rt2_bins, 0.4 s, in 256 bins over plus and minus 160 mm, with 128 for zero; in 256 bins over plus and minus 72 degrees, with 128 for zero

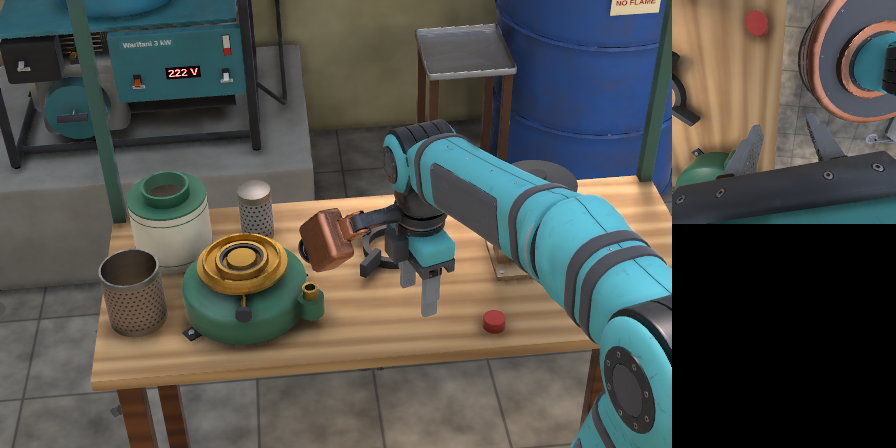R 399 -42 841, 0 1 -100, -100 7 0, 55. Camera -519 509 1799, 71 -34 -62, -45 -89 -4

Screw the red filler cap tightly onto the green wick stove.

0 128 61 95 128 128 153 128
